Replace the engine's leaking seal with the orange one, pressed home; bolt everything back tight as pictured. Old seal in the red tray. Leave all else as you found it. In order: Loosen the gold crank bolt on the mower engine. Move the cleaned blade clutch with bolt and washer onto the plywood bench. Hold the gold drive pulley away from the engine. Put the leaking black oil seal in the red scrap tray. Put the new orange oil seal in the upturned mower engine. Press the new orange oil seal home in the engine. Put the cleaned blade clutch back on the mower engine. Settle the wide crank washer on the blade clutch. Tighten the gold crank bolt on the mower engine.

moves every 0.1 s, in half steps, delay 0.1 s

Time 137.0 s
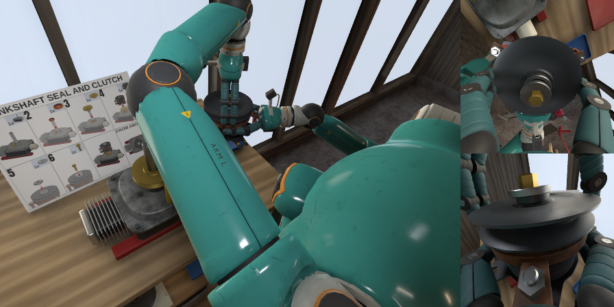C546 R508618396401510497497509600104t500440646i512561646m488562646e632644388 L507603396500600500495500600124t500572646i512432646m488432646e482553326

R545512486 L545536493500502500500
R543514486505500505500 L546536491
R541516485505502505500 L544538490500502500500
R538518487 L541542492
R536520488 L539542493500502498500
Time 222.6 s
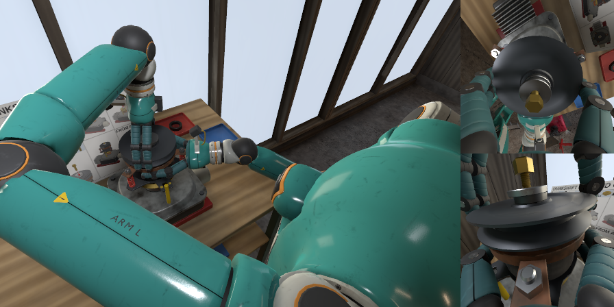C546 R460625363401507491491507599105t500438646i512558646m488560646e586654370 L458611364495600499491501600124t500572645i512431647m488431646e451559291

R503488497 L509500496
R503486497 L509500498t500448503i500535504
R503486497 L509498498
R502490499e500504492 L509502496
R502494499e500506484 L509506496
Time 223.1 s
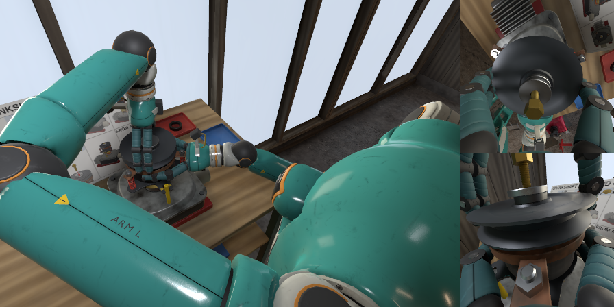C546 R460627363401506491491507599105t500438646i512558646m488560646e587654369 L458613364495600499491501600124t500572645i512431647m488431646e451560291

R502498499e502508484 L509510496
R502500499e502506490 L509512496
R502486499500500500500 L502494499
hold
hold
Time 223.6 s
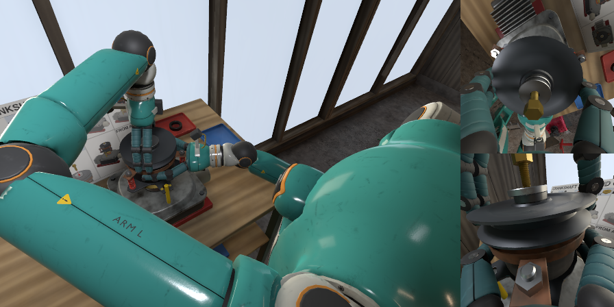C546 R460627363401506491491507599105t500438646i512558646m488560646e586655366 L458613364495600498491501600124t500571645i512431646m488430646e451560291

hold
hold
hold
R502486499500500500500 L502494499500500500500
hold
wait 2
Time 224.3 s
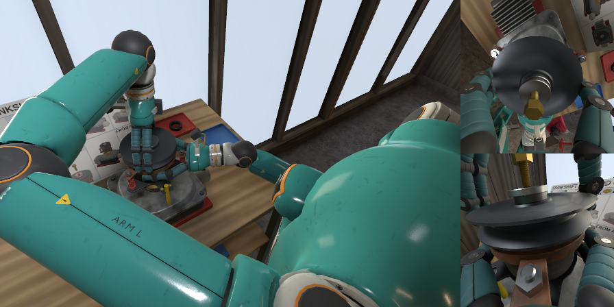C546 R460627363401507491491507599105t500438646i512559646m488560646e586655366 L458613364496600499491501600124t500571645i512431646m488430646e451560291

hold
R502498499t500526502i500478501m500477501 L502500499t500474506i500517504m500522505
Rt500501500i500500501m500500501 Lt500501500i500500501m500500501
Rt500499500i500501500m500501500 L502500499500500502500t500501500i500499500m500499500
R502498499t500498500i500502500m500502500 Lt500502500i500498500m500498500
Rt500496500i500503500m500503500 Lt500502500i500498500m500498500
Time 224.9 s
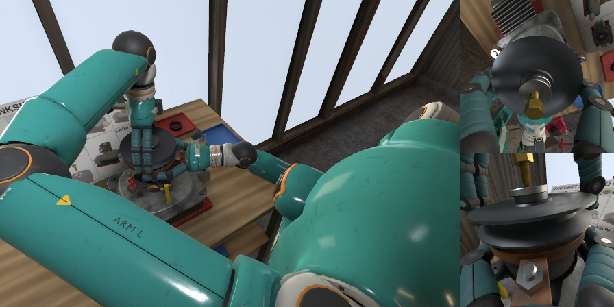C546 R460627363401506491491507599109t500436646i512561647m488563646e586655366 L458613364495600499491501600126t500575645i512428646m488428646e451560291

Rt500493499i500508500m500507500 Lt500505498i500493498m500493498
R502498500498500500500t500486497i500518498m500515498 Lt500508496i500490496m500491496
R500500500t500485495i500520495 Lt500507496i500494497m500494497
Rt500487494i500512496 Lt500503498
Rt500496498i500502499 L500496500
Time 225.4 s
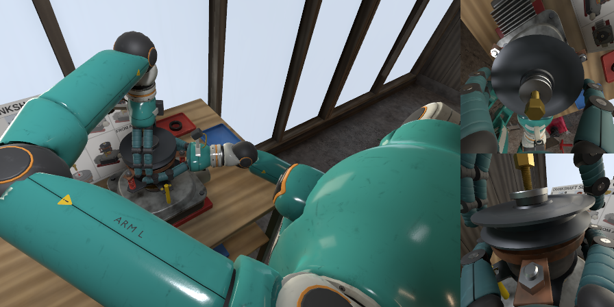C546 R460627363401505491491508599126t500422643i512578645m488577645e586655366 L459614364495600498491501600126t500583641i512419643m488419643e451560291

Rt500501501i500498501 Lt500499501
Ri500497501 Lt500499501
hold
hold
hold
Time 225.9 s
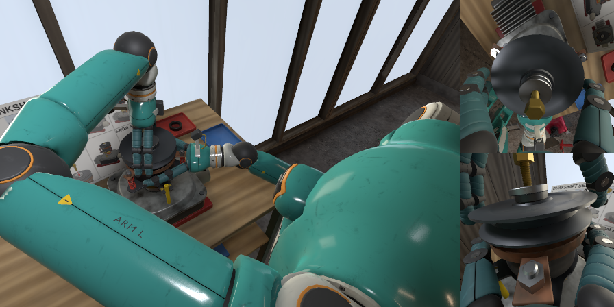C546 R460627363401506491491508599126t500419642i512579644m488579644e586655366 L459614364495600498491501600126t500583641i512419643m488419642e451560291

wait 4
R500496500
R512496501 L500488500
R534496502 L500474500
R556496506 L502460500502500499500
R573494506 L502450500503500497500
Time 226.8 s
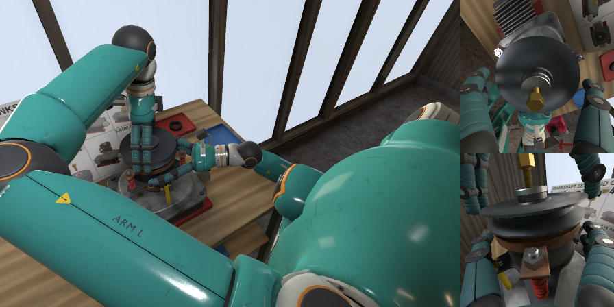C546 R465627363401506491491508599126t500419643i512579644m488579644e589656366 L459610364495600499491501600126t500583641i512419643m488419642e451559291

R581494506 L502452500501500494500
R581494506 L501460502501500494500
R571496505 L502474500501500496500
R557496504 L500488500500500498500
R536496503
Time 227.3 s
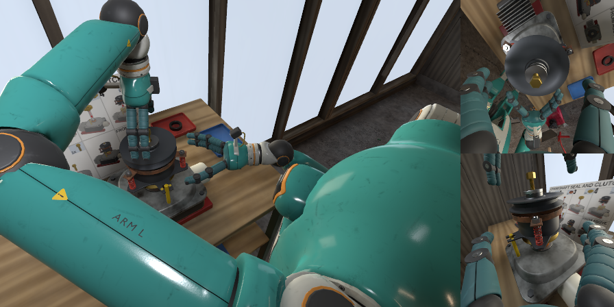C546 R486626365401506491492508599126t500419643i512579644m488579644e608658367 L459600364499600500491500600126t500583641i512419643m488419642e452555291

R514498501
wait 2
Lt500499500i500501500m500501501
Lt500498501i500502501m500502501
Lt500495503i500504503m500505503
Lt500494504i500506504m500506504
Lm500505503
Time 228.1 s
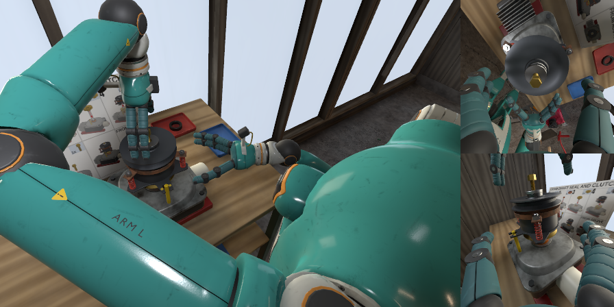C546 R489625366401506491491508599126t500419643i512579644m488579644e613657368 L459600364499600500491500600126t500580643i512420644m488421643e452555291

hold
Lm500502501
Lt500499500
hold
Lt500491500i500509500m500509500
L500498500500498500500t500488500i500512500m500512500
L500496500500478500500t500489500i500511500m500511500
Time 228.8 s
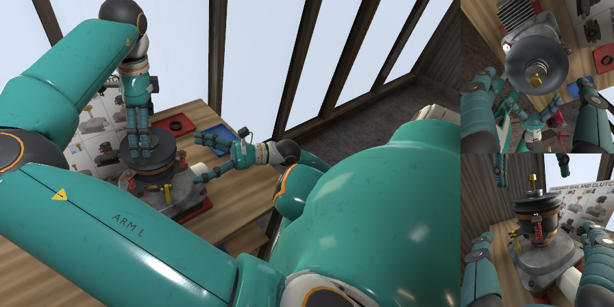C546 R489625366401506491491508599126t500419643i512579644m488579644e613657368 L459600364499600500491499600126t500573646i512428647m488428647e452555291

L500494500498442500500t500492499i500510499m500511499
L500492500498418500500t500493500i500510500m500511500
L500490500500412502500t500494500i500511500m500511500
L500490500500410502500t500494500i500511500m500512500
L500490500500408500500t500493499i500511498m500512496
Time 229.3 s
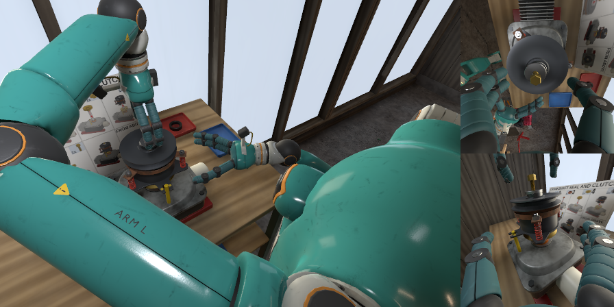C546 R489625366401506491491508599126t500419643i512579644m488579644e613657368 L459598364499600500441500581094t500558646i512446647m488447647e452553291

L500490500500408500500t500493500i500511494m500512492
L500490500500410502500t500492500i500512488m500513485
L500490500500410502500t500492498i500512486m500512488
L500490500500410500500t500491494i500511490m500510492
L498490500500410500500t500491490i500510495m500510497e507480498
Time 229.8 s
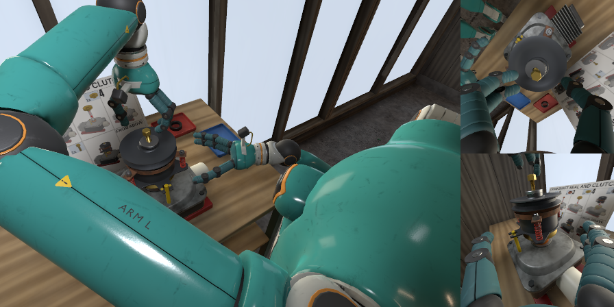C546 R489625366401506491491508599126t500419643i512579644m488579644e613657368 L459596364499600499400499508063t500547645i512466636m488468633e454549291

L498490500500410500500t500489487i500509498m500506499
L500492500500430500500t500489489i500506499m500505499
L500498500498466500500t500491494i500504500m500503500
Lt500493498i500502500
Lt500495499
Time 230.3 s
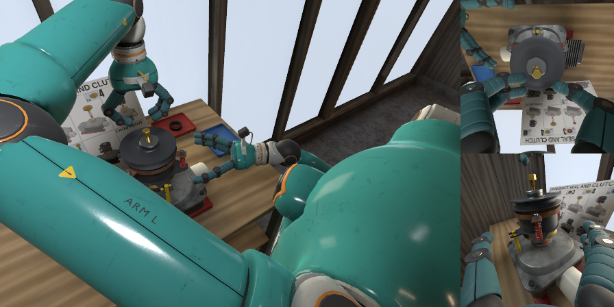C546 R489626366401506491491508599126t500419643i512579644m488579644e613657368 L459594364500600499416500445036t500530630i512477631m488477630e455546291

Lt500495500
Lt500495499i500501499m500501499
Lt500492498i500504498m500504498
Lt500499500i500502500m500501500
Li500499501m500499501
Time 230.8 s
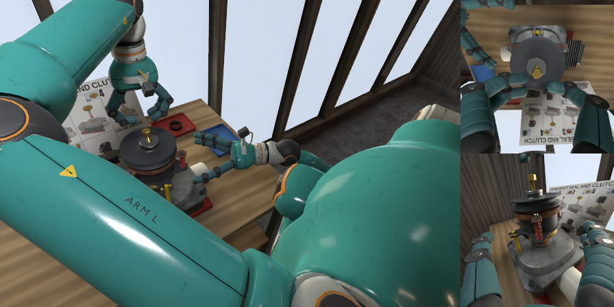C546 R489625366401506491491508599126t500419643i512579644m488579644e613657368 L459594364500600499416500445026t500522629i512479630m488479630e455546291

hold
hold
Lt500508500i500491500m500491500
Lt500512502i500488502m500488502
hold
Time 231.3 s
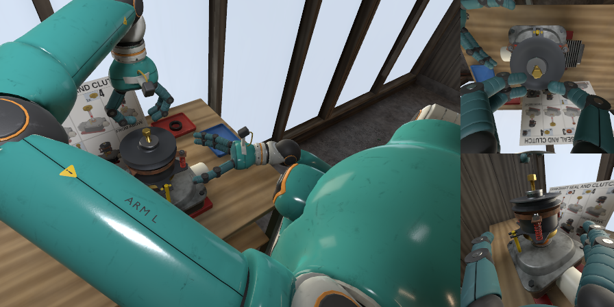C546 R489625366401506491491508599126t500419643i512579644m488579644e613657368 L459594364500600499416500445035t500526629i512475631m488475631e455546291

hold
hold
hold
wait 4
L503508497502500500500
L508522494
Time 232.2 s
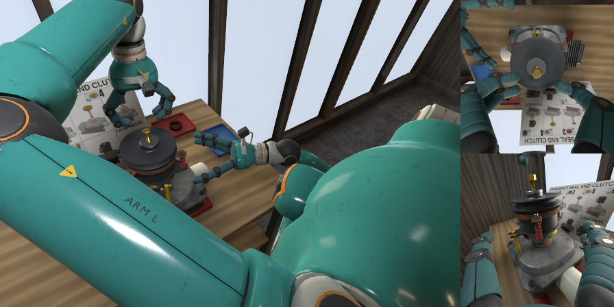C546 R489625366401506491491508599126t500419643i512579644m488579644e613657368 L459594364500600499416500445051t500535631i512467633m488467633e455546291

L508536492
L507544496
L503544497
L502540500502500500500
L500534500
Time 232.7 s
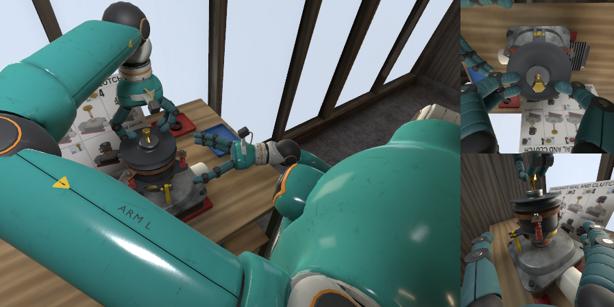C546 R489625366401506491491508599126t500419643i512579644m488579644e613657368 L461603363500600500416500445051t500535631i512467633m488467633e453549289

L500528500
L500518500
hold
hold
hold
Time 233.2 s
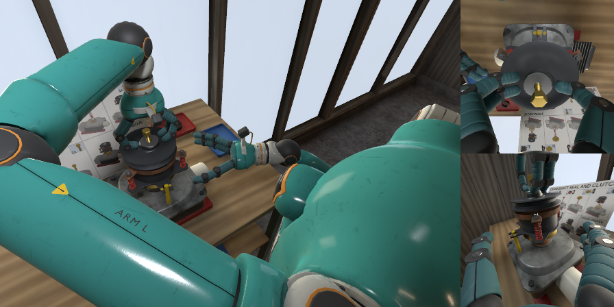C546 R489625366401506491491508599126t500419643i512579644m488579644e613657368 L461609363500600501416500445051t500535631i512467633m488467633e452552289

Lt500494498i500508498m500508498
Li500510498m500510498
hold
Lt500493499
Lt500495499i500501499m500501499
Lt500495499i500501499m500502499
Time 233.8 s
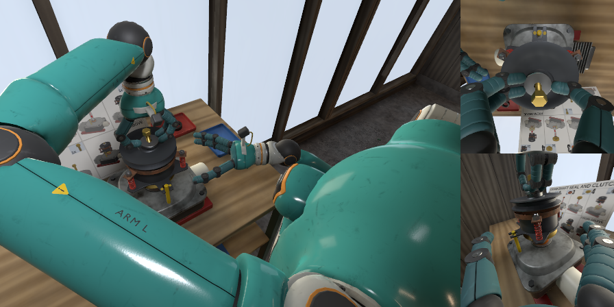C546 R489625366401506491491508599126t500419643i512579644m488579644e613657368 L461609363500600501416500445036t500528630i512476631m488475631e452552289

hold
Lt500496499m500504499
Li500502499m500505498
Lt500495498i500503499
hold
L500502500
L498502501498500500500t500493498i500504499m500506498
L496502501
L493502502t500492497i500505498m500507497
L491502502
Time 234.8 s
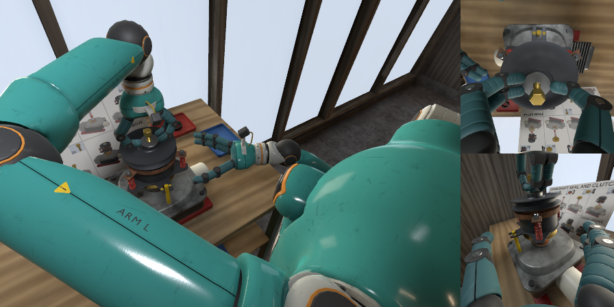C546 R489625366401506491491508599126t500419643i512579644m488579644e613657368 L460609363500600500416500445036t500527630i512476631m488474631e452552289

L494502500
L496502501
L496502501
hold
hold
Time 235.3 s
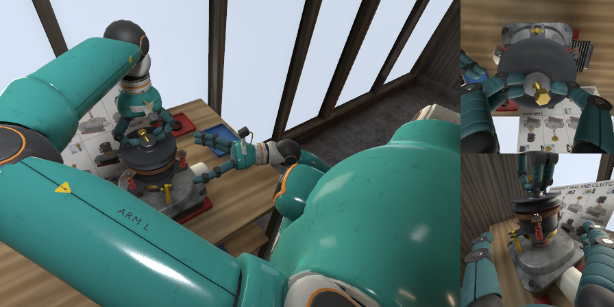C546 R489625366401506491491508599126t500419643i512579644m488579644e613657368 L459609363500600500416500445036t500527630i512476631m488473631e452552289

hold
L500502500
L500502498
L502502499
hold
hold
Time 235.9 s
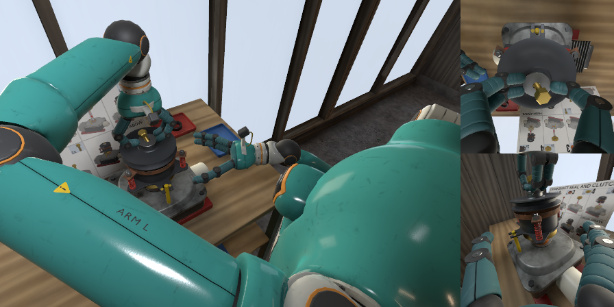C546 R489625366401506491491508599126t500419643i512579644m488579644e613657368 L459609363500600500416500445036t500527630i512476631m488473631e452552289

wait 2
L500502498
L499502498
L501502496
hold
L502502499
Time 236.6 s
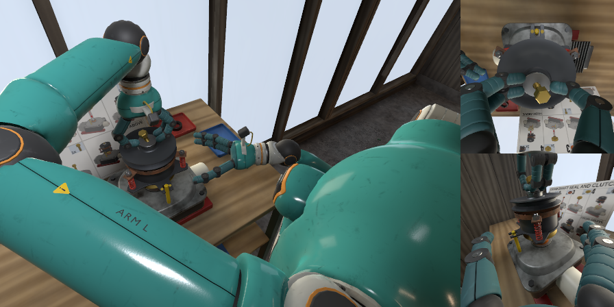C546 R489625366401506491491508599126t500419643i512579644m488579644e613657368 L459609363500600500416500445036t500527630i512476631m488473631e452552289

L504502499
L506502500
L506502501
L507502504
L505502505
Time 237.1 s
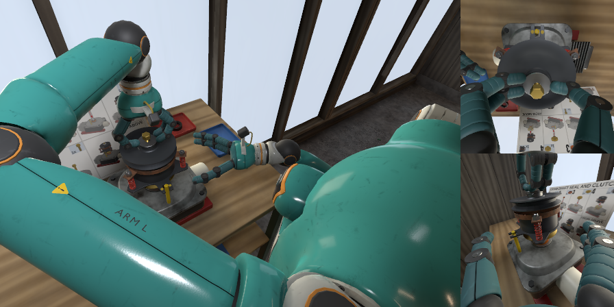C546 R489625366401506491491508599126t500419643i512579644m488579644e613657368 L460609363500600500416500445036t500527630i512476630m488474630e452552289

L503502505
L501502504
hold
L499502504
L498502501
hold
L500502500
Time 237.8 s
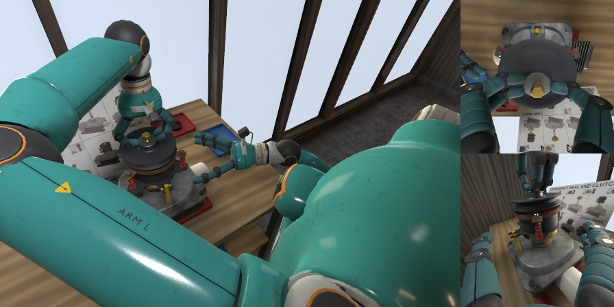C546 R489625366401506491491508599126t500419643i512579644m488579644e613657368 L459609363500600500416500445036t500527629i512476630m488474630e452552290

L502502500
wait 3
Lt500496499i500502499m500504499
Lt500499500i500501500m500501500
Lt500502500i500498500m500498500
Lt500503500i500497500m500497500
Lt500505500i500495500m500495500
Lt500507503i500491503m500493504
L500498500m500495503
Lt500503502
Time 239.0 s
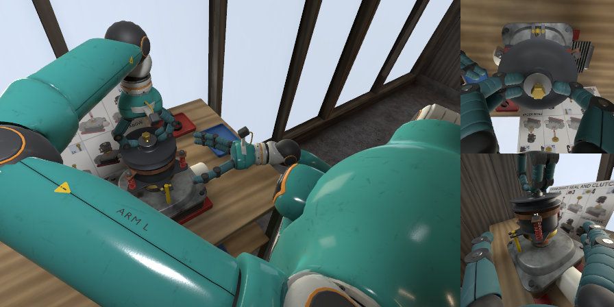C546 R489625366401506491491508599126t500419643i512579644m488579644e613657368 L460609363500600500416500445045t500532630i512471631m488469631e452553289

hold
hold
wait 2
L500492500
L500476500
L500460500
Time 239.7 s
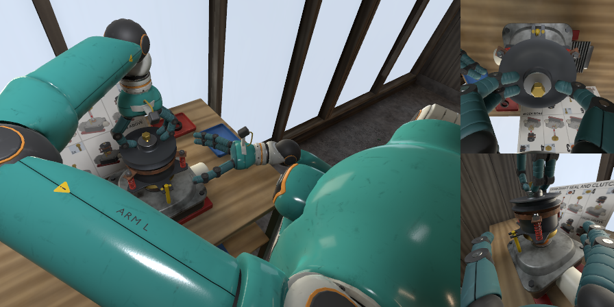C546 R489625366401506491491508599126t500419643i512579644m488579644e613657368 L460608363500600500416500445052t500535632i512466633m488466633e452552289

L498450500
L496448499
L496454499
L498468500
L500484500
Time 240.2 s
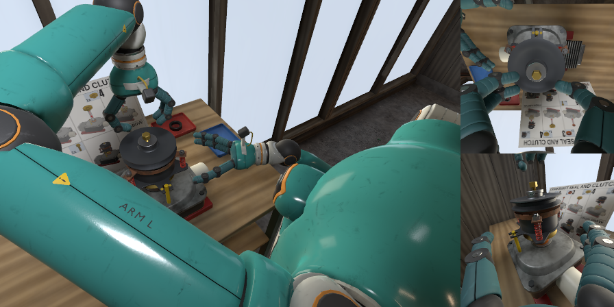C546 R489625366401506491491508599126t500419643i512579644m488579644e613657368 L459595363500600500416500445052t500535632i512466633m488466633e454547289

hold
hold
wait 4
L500508500500484500500t500491497i500508497m500508497
L500514500500466500500t500487497i500512497m500511497
L500516502500460500500t500489498m500510498
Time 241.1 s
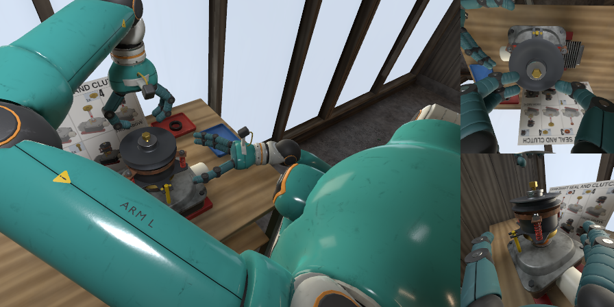C546 R489625366401506491491508599126t500419643i512579644m488579644e613657368 L459594363500600500419500442049t500534632i512468633m488468633e454546289

L500516502500460500500t500494499m500506499
L500518502500460500500i500501499m500501499
L500516500500460500500t500497499i500501499m500501499
L500516500500460500500t500503500i500501500m500501500
L500516502500462500500t500500499i500503499m500503499
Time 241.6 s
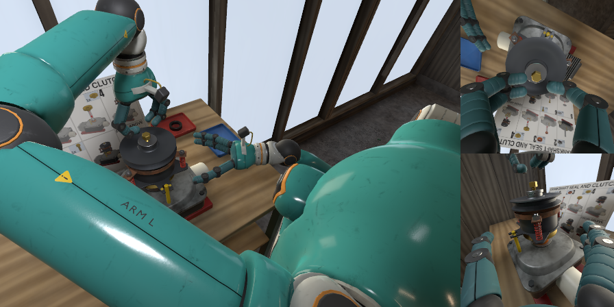C546 R489625366401506491491508599126t500419643i512579644m488579644e613657368 L459599363500600500446500416028t500522629i512478630m488477630e454547289

L500520500500478500500t500500501i500501501m500502501
L500520500t500497500i500501500m500501500
L498520500t500500501i500499501m500499501
L500516500500500500500t500500501i500500501m500500501
L500510500t500501500m500500501
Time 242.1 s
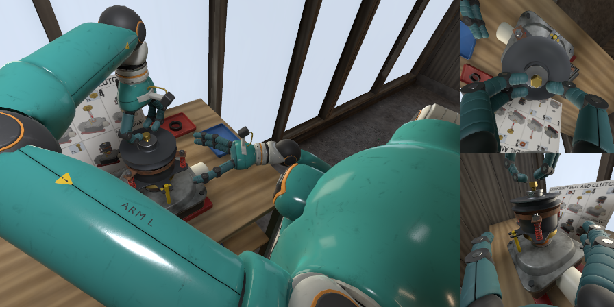C546 R489625366401506491491508599126t500419643i512579644m488579644e613657368 L459604363500600500462500407026t500522629i512479630m488479630e453548289

L500506500m500501500
L500504500
Li500500499m500500499
Lt500499500
hold
Lt500496500i500504500m500504500
Lt500495500i500505500m500505500
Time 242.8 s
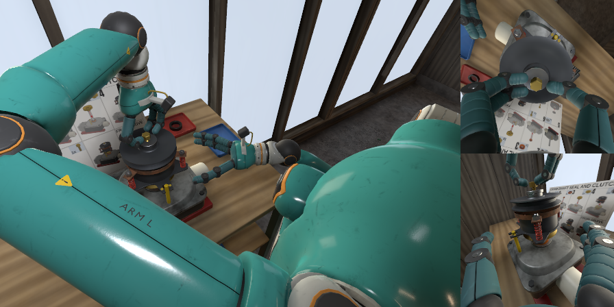C546 R489625366401506491491508599126t500419643i512579644m488579644e613657368 L459606363500600500462500407026t500522629i512479630m488479630e453549289

L500500500500502500500
Lt500497500i500505500m500505500
L500500500500502500500t500497500i500505500m500505500
Li500505500m500505500
L500500500500502500500t500497500i500505500m500499500
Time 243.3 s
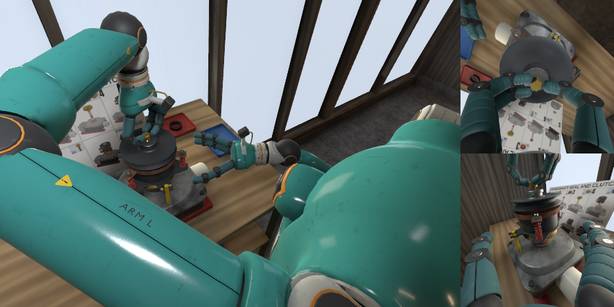C546 R489625366401506491491508599126t500419643i512579644m488579644e613657368 L459606363500600500461500408014t500516630i512486630m488486631e453549289

L500500500500504500500t500501500i500505500m500499500
Li500502500
L500500500500502500500t500498498i500501499m500504499
L500500500500504500500t500494497i500503498m500506498
L500500500500514500500t500496498i500502498m500505498
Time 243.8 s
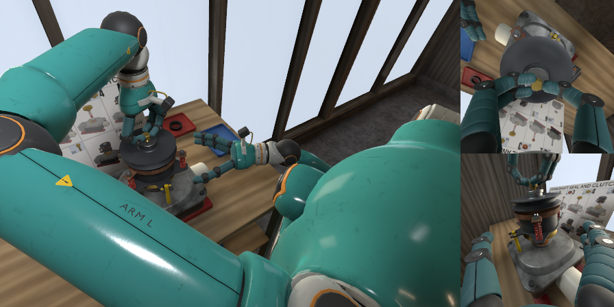C546 R489625366401506491491508599126t500419643i512579644m488579644e613657368 L459605363500600500459500409011t500516629i512490631m488486631e453549289

L500500500500528500500t500496498i500503498
L500500500500546500500t500496498m500505498
L500500500500562500500i500504497m500506497
L500500498500580500500t500494497i500505497m500507497
L500500498500594498500e498504500
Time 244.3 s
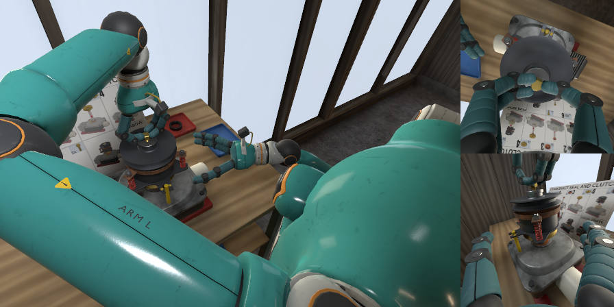C546 R489625366401506491491508599126t500419643i512579644m488579644e613657368 L459606363500600500431500428009t500514629i512490630m488487631e452551289

L500500500500602498500t500493497
L500500500500602500500i500506497m500508496
L502500499500602500500t500492496m500509496
L502502499500604498500
L502502499500604498500
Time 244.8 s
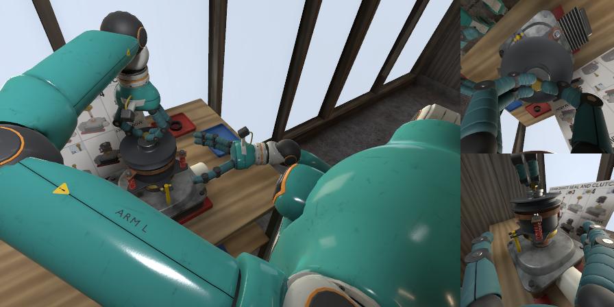C546 R489625366401506491491508599126t500419643i512579644m488579644e613657368 L459605363500600500401500512008t500514629i512491630m488487631e452553290

L502502499500604500500
R502500500 L502502499500604500500
L502502499500604498500
L502502499500602498500
L502502499500604500500
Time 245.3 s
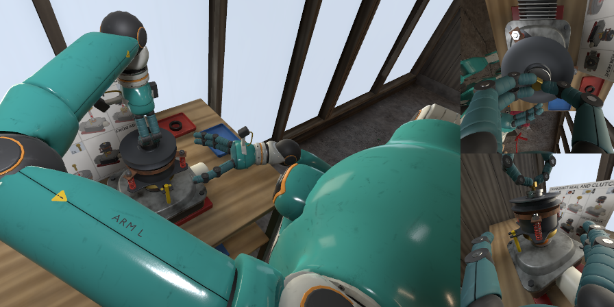C546 R489625366401506491491508599126t500419643i512579644m488579644e613657368 L459606363500600500454500589008t500514629i512491630m488488631e451556290

L502502499500604500500
L503502497500604498500
L503502497500604498500
L503502497500604500500
L503502497500604500500
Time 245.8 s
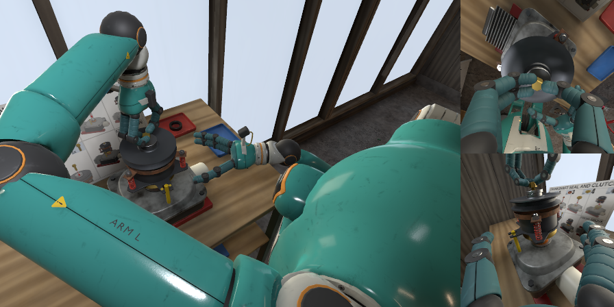C546 R489625366401506491491508599126t500419643i512579644m488579644e613657368 L459606364500600500548500588008t500515629i512491630m488488631e451559291

L503502497500604498500
L503502497500604498500
L501502496500604498500e497500497
L501502496500604500500
L501502496500602500500
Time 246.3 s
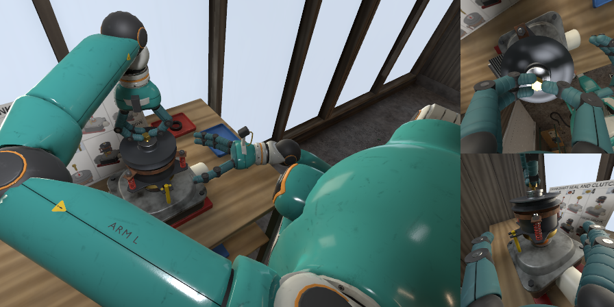C546 R489625366401506491491508599126t500419643i512579644m488579644e613658368 L459606364500600500600500510008t500514629i512491630m488488631e450561291

L501502496500602498500
L501502496500604498500i500505497m500509494
L501502496500604500500
L499502496500604500500
L499502498500602498500
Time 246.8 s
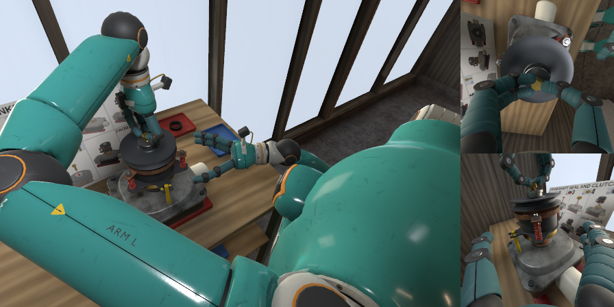C546 R489625366401506491491508599126t500419643i512579644m488579644e613658368 L459606364500600500564500423008t500514629i512491630m488488631e450563291

L499502498500596498500
L499502498500560500500
hold
L500500498500504500500
hold
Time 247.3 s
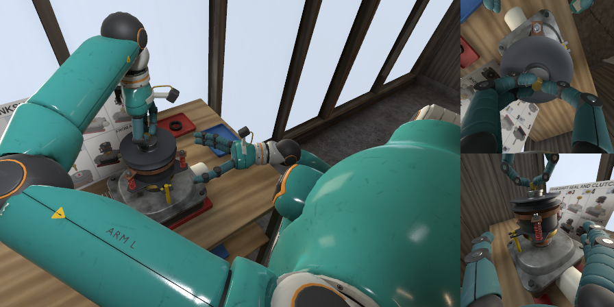C546 R489625366401506491491508599126t500419643i512579644m488579644e613658368 L459606363500600500504500400008t500514629i512491630m488487631e450564291

hold
L500500498500498500500t500494497i500504498m500507496
L500500498500490500500t500498499i500501500m500503499
L500500500498454500500t500501500i500499500m500499500
L500502500498414501500t500503500i500498500m500498500
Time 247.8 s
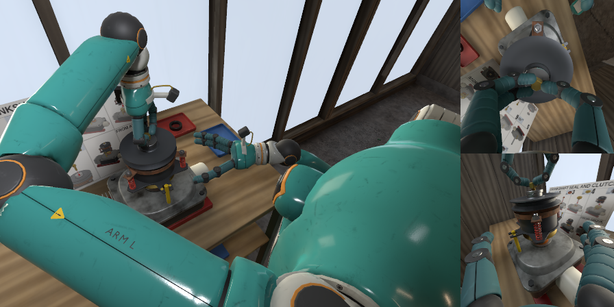C546 R489625366401506491491508599126t500419643i512579644m488579644e613658368 L459606363500600500511500401009t500514629i512490631m488487631e450564291

L498502500500396502500t500504500i500496500m500497500
L498500500500394500500t500505500i500495500m500495500
L498500500500392500500t500506500i500489500m500494499
L499500498500392502500t500504500i500489500e503488497
L500500500500392502500i500494500
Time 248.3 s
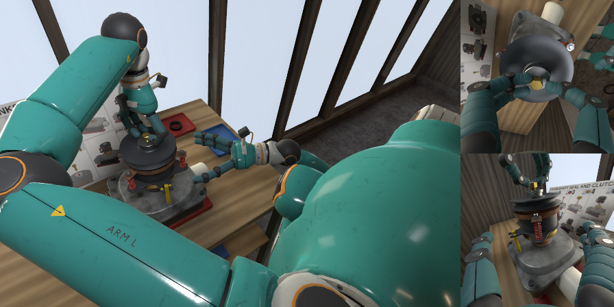C546 R489625366401506491491508599126t500419643i512579644m488579644e613658368 L459606363500600500588500453022t500521629i512482630m488481631e450563291

L500498500500394500500
L500504500500394500500i500501500
L500500500500392500500
L502498500500394500500
L500500500500394502500
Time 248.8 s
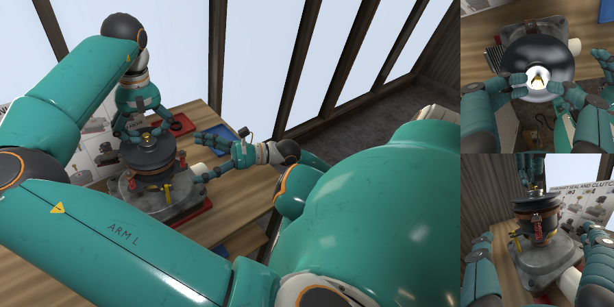C546 R489625366401506491491508599126t500419643i512579644m488579644e613657368 L459606363500600500587500549026t500522629i512479630m488479630e450561290

L500500500498394501500e502486500
L500500500500394500500
L500500500500392500500
L500500500500392500500
L500500500500392502500
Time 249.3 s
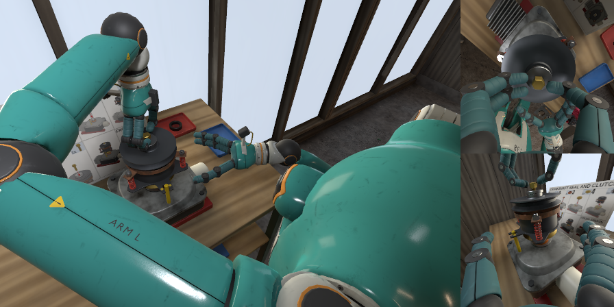C546 R489625366401506491491508599126t500419643i512579644m488579644e613658368 L459606363500600500505500600026t500522629i512479630m488479630e450558290

L500500500498394501500
R500500500 L500500500500394500500
L500500500500394500500
L500500500500394500500e504484499
L500500500500394500500
